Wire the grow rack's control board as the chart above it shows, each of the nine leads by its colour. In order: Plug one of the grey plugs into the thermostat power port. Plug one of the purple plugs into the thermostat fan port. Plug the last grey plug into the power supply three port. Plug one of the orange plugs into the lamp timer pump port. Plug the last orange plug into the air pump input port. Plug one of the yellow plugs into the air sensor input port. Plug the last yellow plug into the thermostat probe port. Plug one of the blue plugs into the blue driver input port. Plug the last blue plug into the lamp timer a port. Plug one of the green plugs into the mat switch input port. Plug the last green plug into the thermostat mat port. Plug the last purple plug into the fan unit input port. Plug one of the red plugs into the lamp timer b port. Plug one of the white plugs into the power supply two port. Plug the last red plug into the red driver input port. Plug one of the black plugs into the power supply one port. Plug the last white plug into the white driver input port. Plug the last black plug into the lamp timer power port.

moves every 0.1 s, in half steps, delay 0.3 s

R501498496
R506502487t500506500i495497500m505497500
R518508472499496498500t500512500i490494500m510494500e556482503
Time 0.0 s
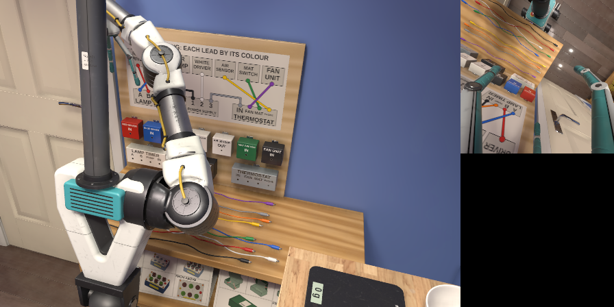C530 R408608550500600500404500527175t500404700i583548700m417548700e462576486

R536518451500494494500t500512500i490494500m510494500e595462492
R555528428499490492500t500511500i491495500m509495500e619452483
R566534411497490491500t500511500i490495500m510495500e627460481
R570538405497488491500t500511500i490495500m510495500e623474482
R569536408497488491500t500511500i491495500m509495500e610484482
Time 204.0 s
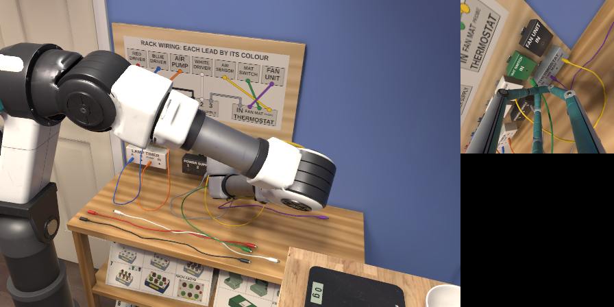C530 R518672525521554581486584447000t500500699i503505701m495504701e539596390

R498496500500502500500
hold
hold
hold
R498498499
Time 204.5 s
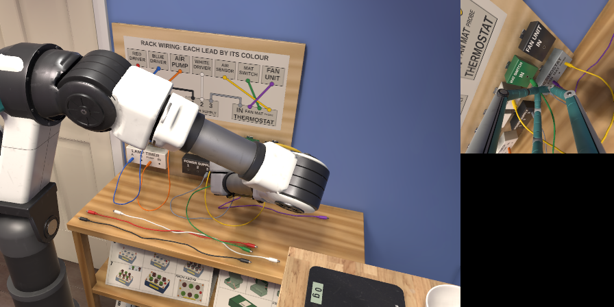C530 R520673529522554581485584448000t500500699i503505701m495504701e537600394

R498496500
R502492508494496499500
R506488515488490501500
R507486521486490501500
R505490521488492503500
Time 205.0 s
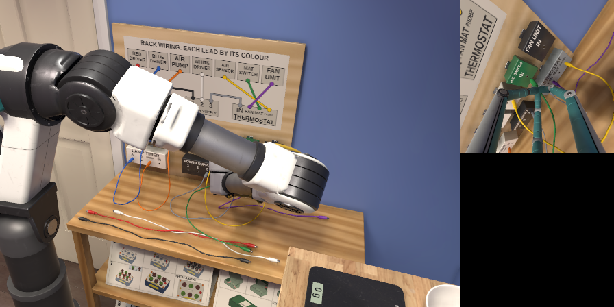C530 R520673529522554581485584448000t500500699i503505701m495504701e537600394

R502494518
R503494514496498501500
hold
hold
hold
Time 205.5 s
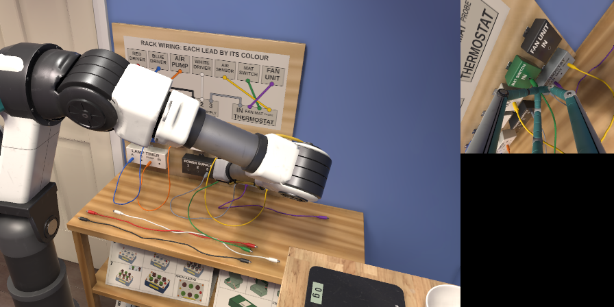C530 R522672534517561578487580441000t500500698i503505701m495504701e539596398

hold
hold
R499494506
R501492512
R504492516
R504494518
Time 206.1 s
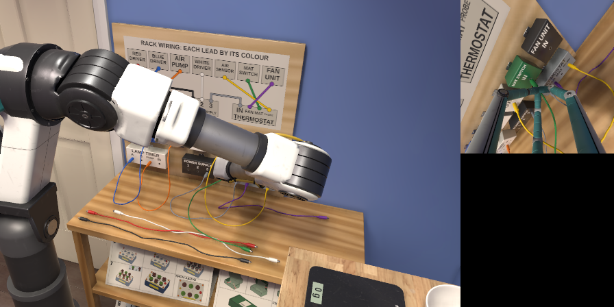C530 R522672534517561577487579440000t500500698i503505701m495505701e539596398

R505492519
R504492524
R504492526t500526488i462473476m538476477
R506494527t500521491i468476481m532479482
R505494523t500517493i473479484m527482485
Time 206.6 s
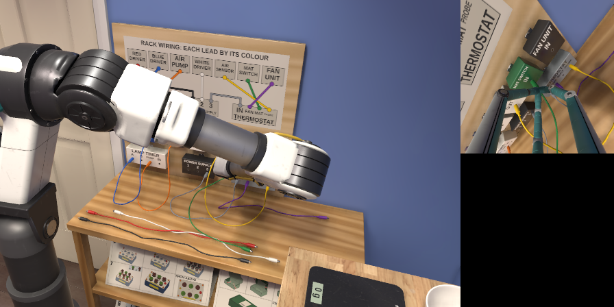C530 R523671535517562577487579440000t500501698i503506701m495506701e539596400

Rt500513495i476480487m523483488
Rt500507497i483483491m517486492
Rt500504499i487485494m513488495
hold
hold
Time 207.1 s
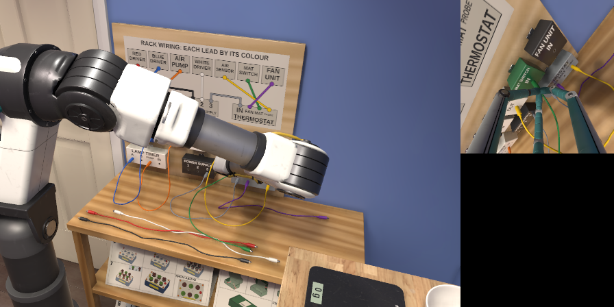C530 R523671537517562577487578439001t500502698i503509701m494508701e538597401

Rt500506498m515488494
Rt500507498i486483493m516487493
Rt500508497i484482492m518486492
Rt500509496i483481491m519485491
Rt500510495i481480490m520484490
Rt500511495i480479489m522484489
Rt500511495i479478488m523483489
Rt500512495i478478488m524482488
Rt500513494i476477487m526482487
Rt500514494i475476486m527481487
Rt500515493i474475485m528480485
Rt500516493i473474484m530479485
Rt500517492i472474483m531479483
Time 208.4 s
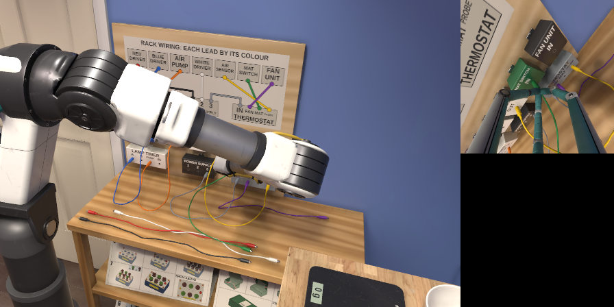C530 R523671537517562576487578439003t500504697i501511701m493507701e538597401

Rt500518492i470473482m532478483
Rt500519491i469472481m534477482
Ri468471480m535477481
R502494516t500517491i469475481m533478481
R501494512t500501497i485485490m517487490
R499494506t500480501i509499497m495500497
R499492502t500470503i520506499m484506499
R496490493i523507500m481508500
R491490478i517504501m486507501
R488482466i506499500m496503500
R483472455t500499500m501500500
R481458443i499499500
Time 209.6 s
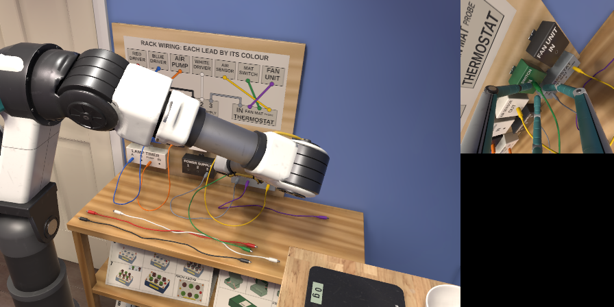C530 R523670538517561577487579440033t500476699i518515699m480511699e538597401

R475442428
R471446420500504500500
R470478423500520500500
R467514428499536502500
R463540429499550502500
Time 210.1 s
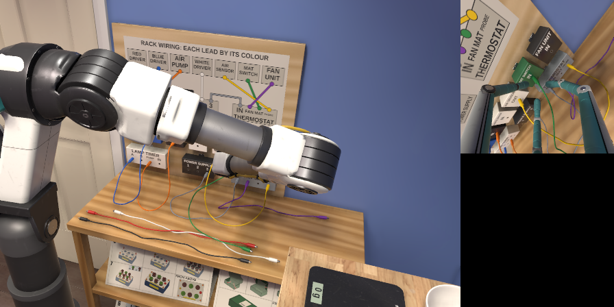C530 R520664528517561577487579440041t500473700i524514699m477514699e542588394

R459550423497558503500
R459554419497562503500
R460554419498564500500
R460556419498564500500
R460556419496564501500
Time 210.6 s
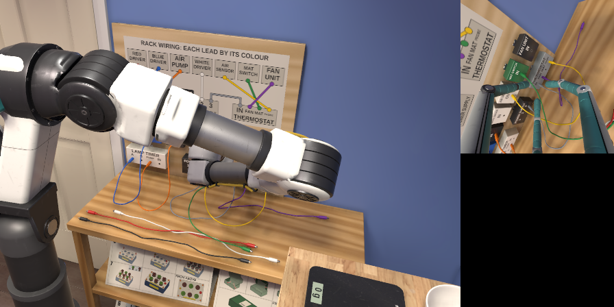C530 R515665512532562572474579444041t500473700i524513699m477513699e540593391

R462556418497566503500
R463556420497566503500
R463556422496564501500
R466556426496562501500
R472554433496556501500e419570496
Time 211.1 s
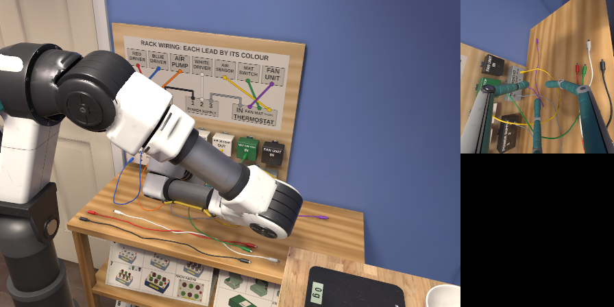C530 R509679491562564545447576464041t500473700i524513699m477513699e525619395

R485554446499548502500e414568475
R505556468498534500500e436548472
R521556485498520500500e464524480
R525542500
R519528504
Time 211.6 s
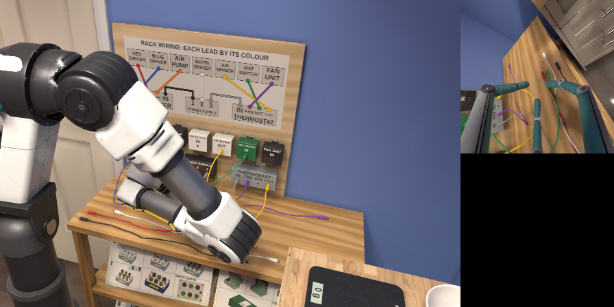C530 R504692474574566513434575489041t500473700i524513699m477513699e507637395

hold
R502502501
hold
hold
R498498499
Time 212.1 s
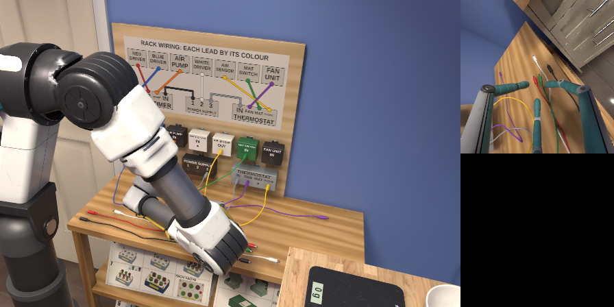C530 R508701472574567506434575494041t500473700i524513699m477513699e502640393

R500500498t500505500i497498500m504498500
R504506501i492495500m508495500
R511516504t500505500i492495500m504498500
R520526506t500505500i496498500m504498500
R525534509502502500500t500503499i498499499m503498499
R529538508t500515495i483491493m519489493
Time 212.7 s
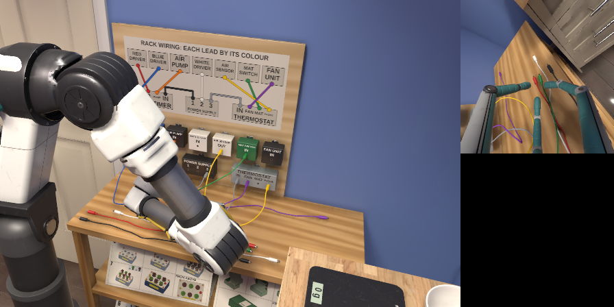C530 R509702472574567506434575494030t500478700i519510699m482510699e502640393

R529540510t500502500i499499500m501499500
R529542508t500510497i488493496m512493496
R525540509500500502500t500494503i508505504m491505504
R518536506
R512532506
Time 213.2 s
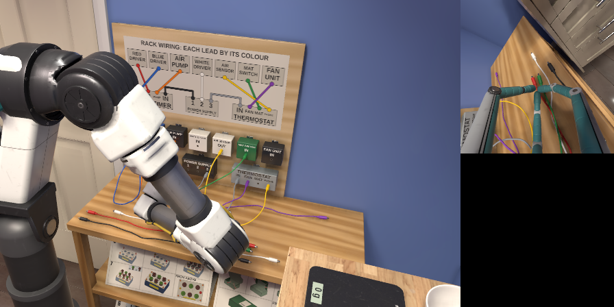C530 R515710475575566505434575495008t500487698i509505697m492505697e502640394

R507526504
R504518501
R500508500
R500504498
Rm499502501
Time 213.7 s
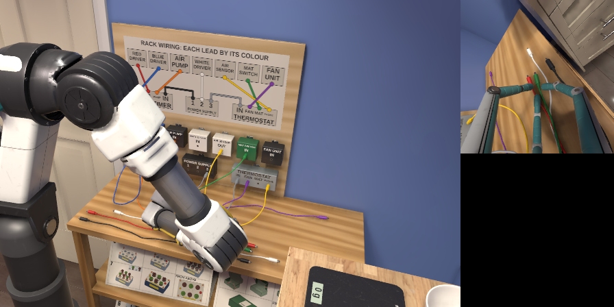C530 R518718476574567505433574496019t500484700i514508699m486508699e502640395

Ri500504501m499503501
hold
Rt500505500i496501501m503500501
R501504498i496500501m504500501
R502506500t500505500i495500501m504499501
R502506500t500505500i494500500m505499500
Rt500505500i494500500m505499500
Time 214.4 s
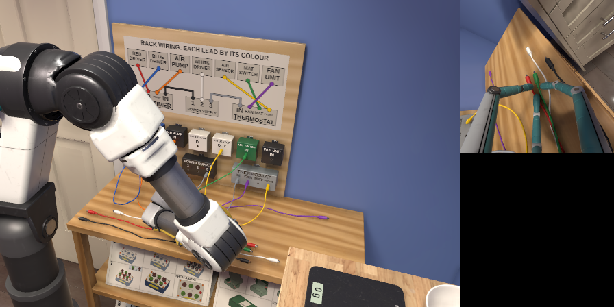C530 R518718476574567505433574496017t500485700i514506699m487506699e502640395

R502504500t500505500i494500500m505500500
Rt500505500i494500500m505500500
R500502500t500506500i494500500m505500500
R500500500t500506499i494500500m505500500
R502498500t500508499i493500500m506499500
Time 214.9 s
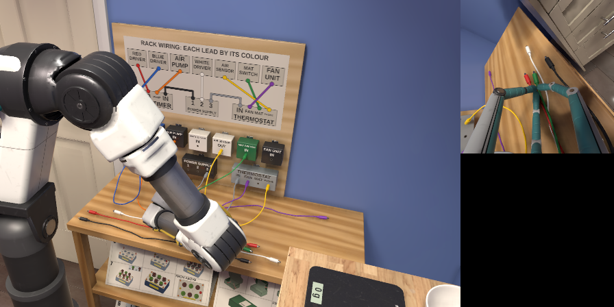C530 R519719476574567505433574496002t500493700i508501699m492502699e501641396

R502494500i492499499
R500488498i491498498m507498499
R498478499t500506497i492498497m506497497
R493464497t500511495i486493494m512493494
R491452496t500517493i479489490m519488491
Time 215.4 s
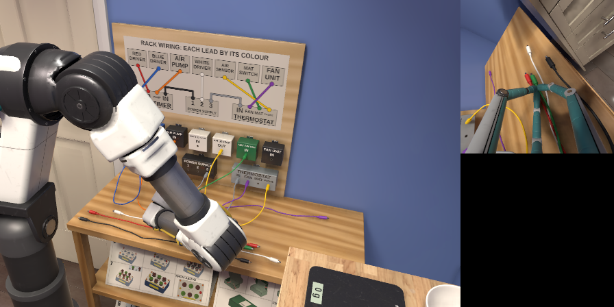C530 R519718477574567506433574496000t500496701i507502701m494503701e502640396

R487446497t500521491i474485487m525485488
R489452498500502498500m524485488
R492468500
hold
hold
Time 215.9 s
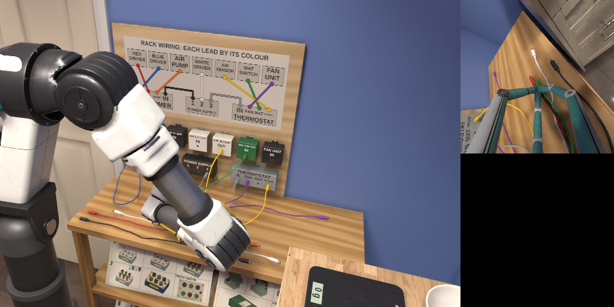C530 R518711477574567506433574496000t500497700i504504701m496504700e503639395

Rt500501499i496497498m503497499
Rt500500499i497498498m502498499
hold
Rt500504498i494497498m506497498
Rt500506498i492496497m508495497
hold
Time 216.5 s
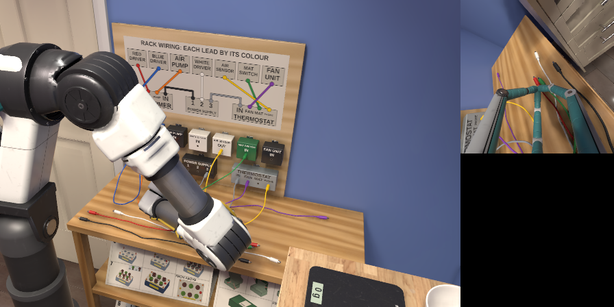C530 R517708477574567505433574496000t500495701i506503701m495504701e503639395

Rt500505498
R498500499m507496497
R501522498
R506548499
R510560498
R508556498
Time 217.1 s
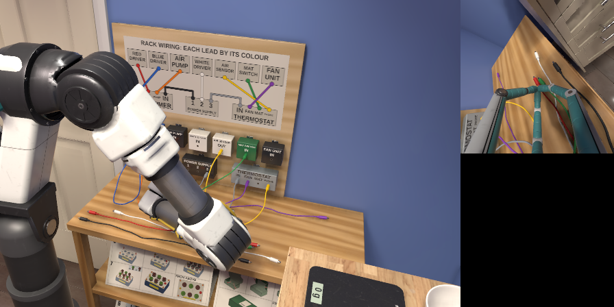C530 R517708477574567505433574496000t500495700i506503701m495504700e503639395

R504536499
hold
Rt500511497i489494496m510494496
Rt500517494i481490492m517490492
Rt500522491i475487488m523486488
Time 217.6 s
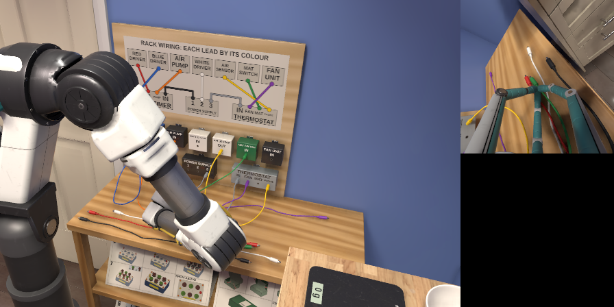C530 R519718476575567504434575496000t500495700i506503701m495504700e501641396

Rt500521491
hold
Rt500518493i478488490m520487490
Rt500503497i493496495m506495495
Rt500484499i511506499m488505499
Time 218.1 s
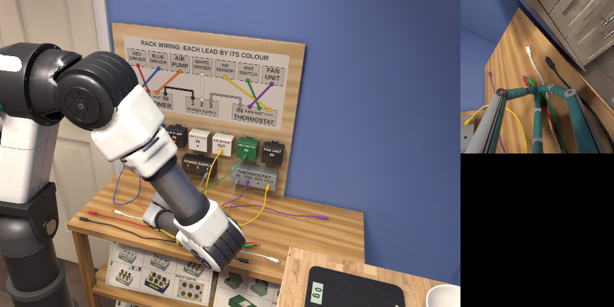C530 R519719477574567505433575496000t500497700i504502700m497504700e501641396

Rt500477500i519511500m480510500
Rt500480501i521513501m480511501
Ri519513501m486509501
Ri516513501m490509501
Ri513512502m491509502
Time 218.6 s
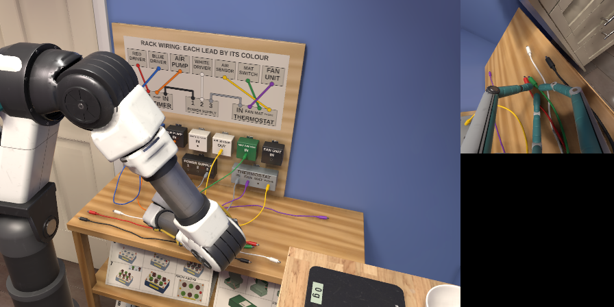C530 R519719477574567505434575496022t500478700i513505698m485507698e501641396

Ri512513503
Rm492509503
R497500497i511513503m492510503
R497494495i510514504m492510503
R497484495m493510503
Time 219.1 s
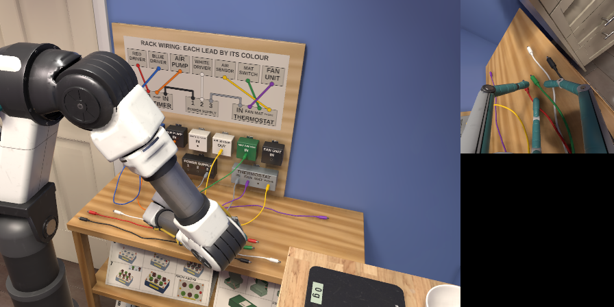C530 R519718477575566505434575496038t500473700i523510697m478510698e501641396

R497468495i508512503m494509502
R505458497i506509502
R520456497500504500500i502504501m502499500
R540458497500508500500i493493499m505494499
R558456495500512500500i491490498m506493499
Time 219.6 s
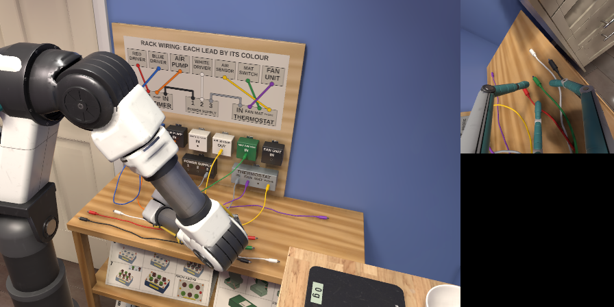C530 R519715476574567505433574496055t500473700i532523701m471520701e502640395

R562452494500512500500m504495499
R551448490500512500500m502498499
R530452489i499498500
R512460491i499499500
R500472492500502498500
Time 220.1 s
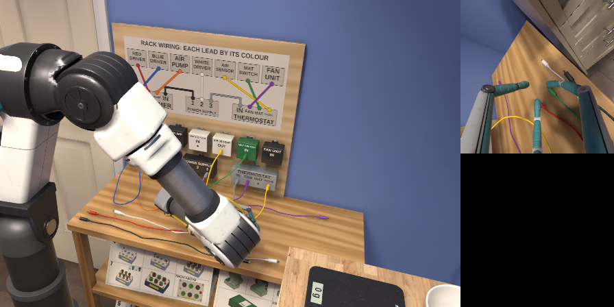C530 R528706476574567501433574500043t500473700i525515700m476514700e508636394

hold
hold
hold
hold
R467526501500492500500t500506500i495497500m504498500
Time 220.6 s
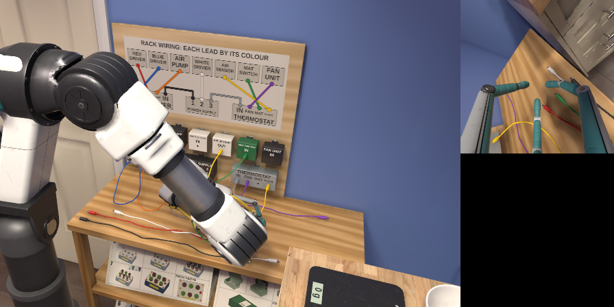C530 R532699474574567498433574502041t500473700i523514700m477513699e511634393

R439556502500484500500
R418582501500478500500t500506500i495497500m504498500
R424586501502478500500t500506500i495497500m504498500
R453576501502482500500t500506500i495497500m504497500
R484558502500488500500t500506500i495497500m504497500
R500534502t500506500i495497500m504497500
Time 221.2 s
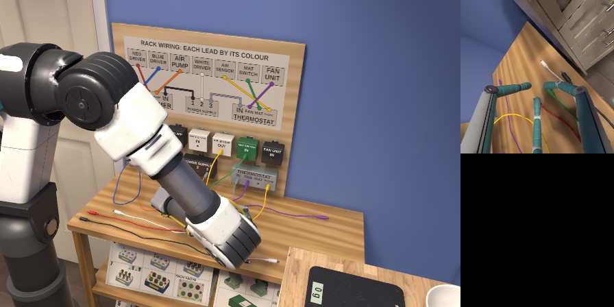C530 R524707475574567503433574497030t500479700i519511700m481512699e507637393

R502516501t500506500i495497500m504498500
Rt500506500i495498500m504499501
R500502498t500506500i495498500m504500501
Rt500506500i495498500m504500501
Rt500506500i495498500m505499500
